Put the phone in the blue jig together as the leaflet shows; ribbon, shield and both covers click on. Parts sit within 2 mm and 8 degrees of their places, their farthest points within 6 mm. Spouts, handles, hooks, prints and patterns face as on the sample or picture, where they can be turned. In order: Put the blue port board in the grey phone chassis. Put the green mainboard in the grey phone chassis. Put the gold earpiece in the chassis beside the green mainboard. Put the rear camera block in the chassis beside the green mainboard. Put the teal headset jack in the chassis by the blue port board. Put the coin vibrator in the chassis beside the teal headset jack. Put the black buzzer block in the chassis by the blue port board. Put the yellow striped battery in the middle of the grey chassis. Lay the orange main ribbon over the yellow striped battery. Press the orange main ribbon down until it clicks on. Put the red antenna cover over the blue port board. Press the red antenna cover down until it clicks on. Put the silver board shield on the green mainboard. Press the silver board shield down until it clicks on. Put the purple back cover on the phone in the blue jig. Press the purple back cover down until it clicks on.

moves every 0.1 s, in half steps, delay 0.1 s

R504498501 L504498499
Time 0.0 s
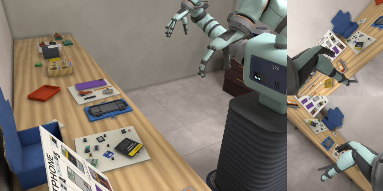C530 R541567520500600500410500455081t513490603i518589604m503590605e582558593 L552563399500600500590500544081t513510603i518411604m503410605e629551373

L502498498
R502498500e502492500 L502500500e498500500
Re506486503 Le500496500
R504498501e507482505 Le502492498
Re509478508 L504500499e504490499
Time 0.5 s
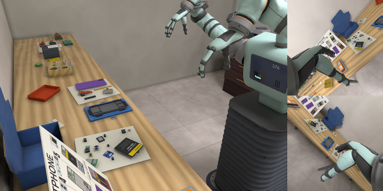C530 R541567520500600500410500456081t513490603i518589604m503590605e582557593 L551563399500600500590500544081t513510603i518411604m503410605e629551372

Re511472508 Le504488499
R502500498e511468508 L502500498e506486499
Re510466510 Le506484499
Re514462511 Le506484499
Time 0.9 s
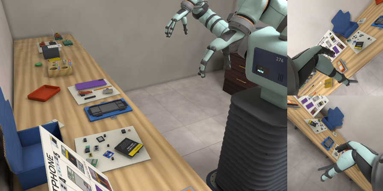C530 R541567520500600500410500456081t513490603i518589604m503590605e584552595 L552563399500600500590500544081t513510603i518411604m503410605e631547372

Re517458509 Le506482501
Re515458509 Le506484501
R504496501e517452507 Le506482501
Re517448505 Le506482501
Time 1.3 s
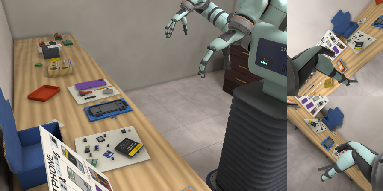C530 R541567519500600500410500455081t513490603i518589604m503590605e587544597 L552563399500600500590500544081t513510603i518411604m503410605e633543372

Re518446503 L504498499e506484501
Re518448501 Le506484501
Re514452501 L502496500e504486503
R504496503e513460498 Le502490502
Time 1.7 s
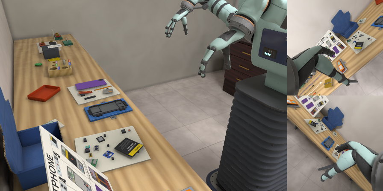C530 R541567519501600500410500455081t513490603i518589604m503590605e591532598 L552563399500600500590500544081t513510603i518411604m503410605e635539372

R504494503e511468498 Le502492500
Re507478497 L504496499
hold
hold
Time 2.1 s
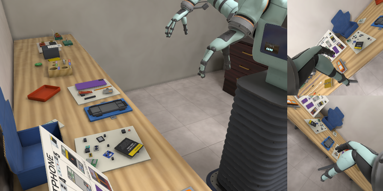C530 R541567520500600500410500455081t513490603i518589604m503590605e593526598 L552563399500600500590500544081t513510603i518411604m503410605e635537372

hold
hold
hold
R504496501 Li499500500m500504500
Li498500500m500524497
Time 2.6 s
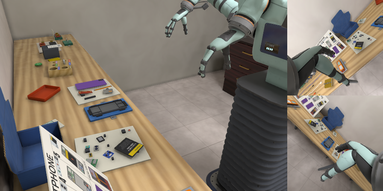C530 R541567520500600500410500455081t513490603i518589604m503590605e593526598 L552563399500600500590500544081t513510603i518411604m503411605e636536372

Li496500500m501545480
Li496500500m501546466
Lm501529462
Lm500511478
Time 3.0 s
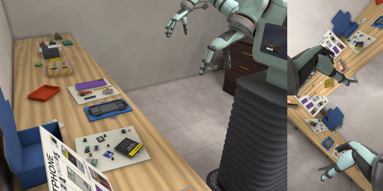C530 R541567520500600500410500455081t513490603i518589604m503590605e593525598 L552563399500600500590500544063t513510603i514411604m504458581e636536372

hold
Lm501500495
hold
Ri499500500m500496500
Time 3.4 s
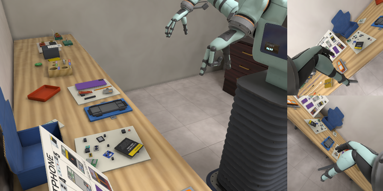C530 R541567520500600500410500455081t513490603i518589604m503590605e593525598 L552563399500600500590500544060t513510603i513412604m505463564e636536372

Ri498500500m500476497 Lm500500499
Ri496500500m501455480
Ri496500500m501454466
Rm501471462
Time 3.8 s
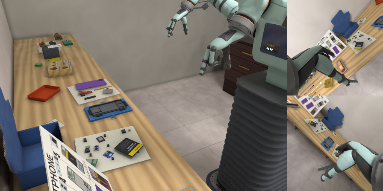C530 R541567520500600500410500455070t513490603i515589604m504555596e593525598 L552562399500600500590500544060t513511603i513412604m505463562e636536372

hold
hold
Rm500500496
R504498501t500502501i500498501m500500498 L504500499t500498501i500502501
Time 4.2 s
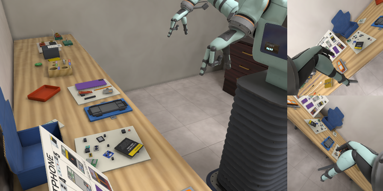C530 R541567520500600500410500455060t513490603i513588604m505537564e593525598 L552562399500600500590500544060t513511603i513412604m505463562e636536372

R504514501t500507501i500493499 L515510497t500493501i500507499
R504532503t500510498i499488494 L528522493t500490498i500512494
R504552503t500512494i500488490 L543538490t500488494i500512490
R506566503i500489488 L555548488i500511488
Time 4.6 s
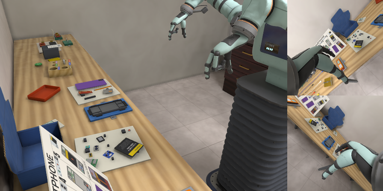C530 R541572520500600500410500455048t512496603i513577602m505537562e593527599 L555566398500600500590500544049t512504603i513423602m505463562e638538370

R505574505i501490491 L560552485i500510491
R503578505t497498492i500497495 L562556485t497502492i500503495
R504580503502500502500i500498499 L562556485i500502499
R504580503t499499488i500498500 L560556483t499501488i500502500
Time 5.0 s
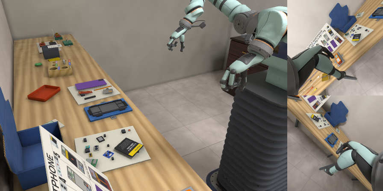C530 R541590521500600500410500456032t514508601i513567591m505537562e592524597 L568579395500600500590500544032t514492601i513433591m505463562e649543363

R504578503t499506492 L560558483t499494492
R503578505t499502499i500497499 L560558485t499498499i500503499
R503578505t500509499i501490497m500500498 L559556487t500491499i501510497m500500498
R503576505t500502498i500500501m501500500 L561556487t500498498i500500501m500501500
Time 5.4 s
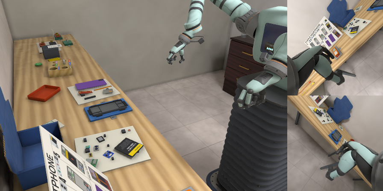C530 R541608521500600501410500455028t513510593i513564591m505537562e586519588 L581592392500600500590500544028t513490593i513436591m505463562e662548359

R504564503i500502501 L561556487t501498497i500498501
R504548503t500500498m500500501 L560556485t500500498m500500501
R504524503 L560556485t500499499
L561558487
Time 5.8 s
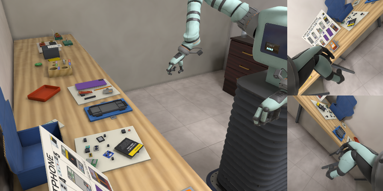C530 R542621521500600501410500456025t513513591i514564592m505537562e578523581 L594605388500600500590500544025t513487591i514436592m505464562e675551357

L559556487
L557552486
L547544488
R500498500 L536532493
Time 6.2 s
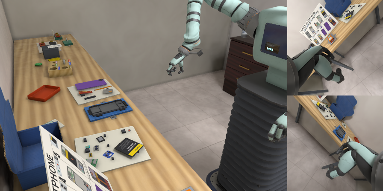C530 R542621521500600500410500456024t513513591i514564592m505537562e578524581 L606618385500600500590500544024t513486590i514436592m505463562e687553357

L521518496
hold
hold
hold
hold
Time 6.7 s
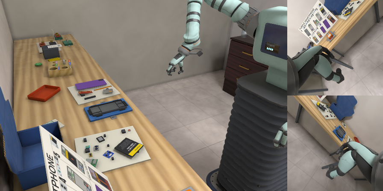C530 R542621521500600500410500456024t513513591i514564592m505537562e578524581 L610621385500600500590500544024t513486590i514436592m505463562e691553357

hold
R504494503 L504494501
hold
L502496502
hold
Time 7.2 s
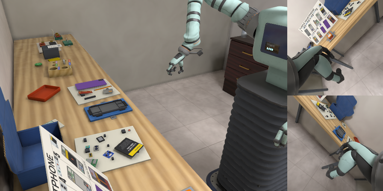C530 R542621521500600500410500456024t513513591i514564592m505537562e578524581 L610621385500600500590500544024t513486590i514436592m505463562e691552357

hold
hold
R504496501498500498500
R506496501493506493500
R510496502488516488500
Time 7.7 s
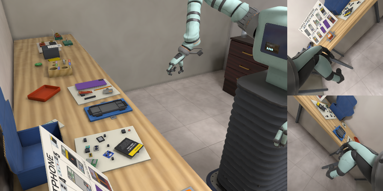C530 R542621521500600500410500456024t513513591i514564592m505537562e578524582 L610621385500600500590500544024t513486590i514436592m505463562e691553357

R514496501481524482500
R519494497474532475500e510500514
R524490492467540467500e512498514
R525484486461550460500e515500519
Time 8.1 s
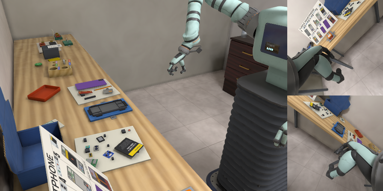C530 R545620521513598485405508471024t513513591i514564592m505537562e580525585 L610621385500600500590500544024t513486590i514436592m505463562e691553357

R524478480454558455500e516504521
R521470475446564449500e519508528
R514460470439572444500e521508530
R504448468432578438500e521512528
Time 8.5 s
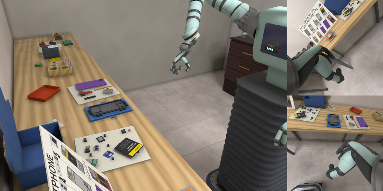C530 R551615515528578444407537505025t513513591i514564592m505537562e584526590 L610621385500600500590500544024t513486590i514436592m505463562e691553357

R494438468425582431500e523518531
R481430472418586426500e522524533
R467426482413588423500e521530530
R454426495410590418500e521530528
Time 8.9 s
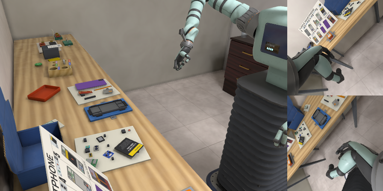C530 R548601506505522403449585517025t513513591i514564592m505537562e589530597 L610621385500600500590500544024t513486590i514436592m505463562e691553357

R443432512406590413500e517536528
R438442527401588410500
R437460541399586410500
R441482554397584409500
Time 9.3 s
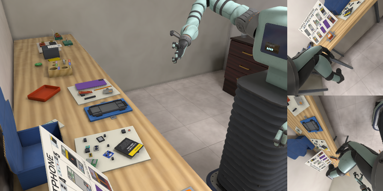C530 R533585509438475426507592463025t513513591i514564592m505537562e593538603 L610621385500600500590500544024t513486590i514436592m505463562e691553357

R452504558399580410500e509550516
R465526557401578408500e504546511
R478546551405574411500e502552509
R495560540410570414500e499554504
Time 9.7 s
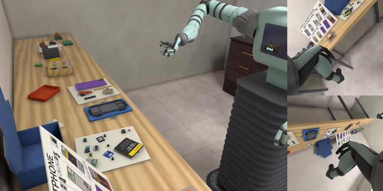C530 R520587523400504492509528404025t513513591i514564592m505537562e595548607 L610621385500600500590500544024t513486590i514436592m505463562e691553357

R511568529418568415500e498550500
R524568515427562421500e494546497
R533566500438556427500e489546492
R540560491450552432500e484538489
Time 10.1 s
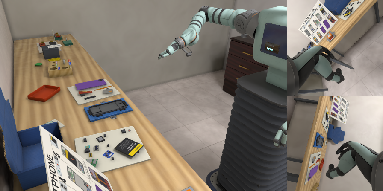C530 R522603530427566516459476412025t513513591i514564592m505537562e595560608 L610621385500600500590500544024t513486590i514436592m505463562e691553357

R544548484461544438500e482532486
R543538479470536445500e484534487
R541530479476530453500
R538522481483524460500
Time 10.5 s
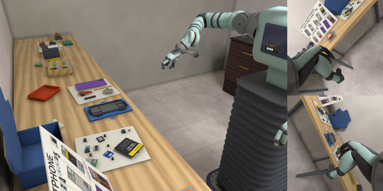C530 R532616526470595508422481440025t513513591i514564592m505537562e592568605 L610621385500600500590500544024t513486590i514436592m505463562e691553357

R534514482489516470500e486518487
R529510485492512476500e490518488
R520504490495508483500e493512493
R511500494498504489500
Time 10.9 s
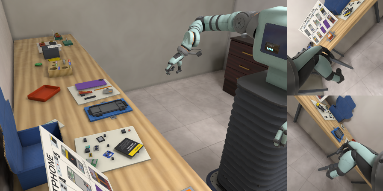C530 R540621522496600501411497454025t513513591i514564592m505537562e589573602 L610621385500600500590500544024t513486590i514436592m505463562e691553357

hold
hold
hold
B502499500
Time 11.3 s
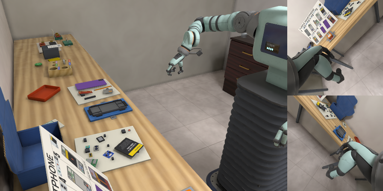C530 R541621521500600500410500455025t513513591i514564592m505537562e588573602 L610621385500600500590500544024t513486590i514436592m505463562e691553357

B506495500
B512490500
B519485500
B526481500
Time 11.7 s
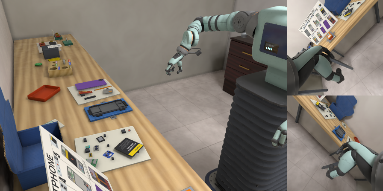C530 R539621522500600500410500455025t513513591i514564592m505537562e585573602 L608621385500600500590500544024t513486590i514436592m505463562e687553358

B532476500
R496502501 B537471500
B542468500
B546465501
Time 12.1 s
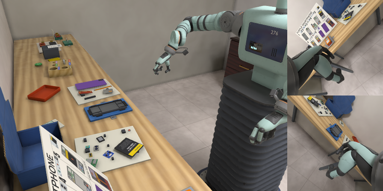C530 R522621525500600500410500455025t513513591i514564592m505537562e568573606 L590621388500600500590500544024t513486590i514436592m505463562e671553361

B549462501
B552460500
B554459500
B555458500
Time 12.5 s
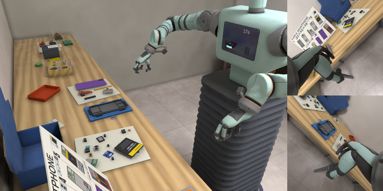C530 R495621530500600500411500455025t513513591i514564592m505537562e542573611 L564621394500600500590500545024t513486590i514436592m505463562e644553366

B555457500
B555458500
B554459500
B551461500
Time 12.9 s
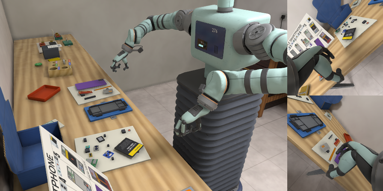C530 R465621536500600500411500455025t513513591i514564592m505537562e512573617 L533621400500600500590500545024t513486590i514436592m505463562e614553372

B548463501
B545466501
B540469500
B535473500
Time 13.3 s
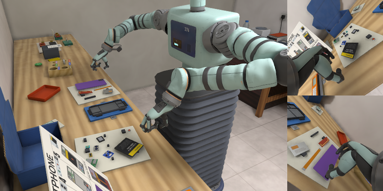C530 R438622541501600500411500455025t513513591i514564592m505537562e485573622 L507621405500600500589500545024t513486590i514436592m505463562e588552377

B530477500
B524482500
B517487500
B511492500
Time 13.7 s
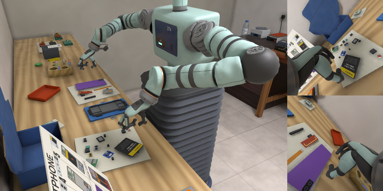C530 R421622544501600500411501455025t513513591i514564592m505537562e469573625 L490621408500600500589500545024t513486590i514436592m505463562e572552381

hold
hold
hold
E504508
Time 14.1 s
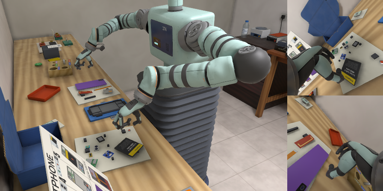C530 R418621545500600500411500455025t513513591i514564592m505537562e465573626 L487621409500600500589500545024t513486590i514436592m505463562e568552381

E513532
E527565
E540596
E547612
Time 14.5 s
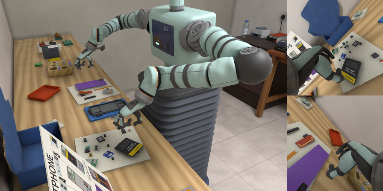C530 R418621545500600500411500455025t513513591i514564592m505537562e465573625 L487621408500600500589500545024t513486590i514436592m505463562e568553381

E545610
E536588
E522554
hold
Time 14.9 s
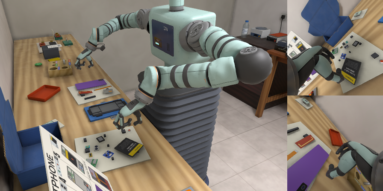C530 R419621545500600500411500455025t513513591i514564592m505537562e465573625 L487621408500600500589500545024t513486590i514436592m505463562e568553381

hold
hold
hold
hold
hold
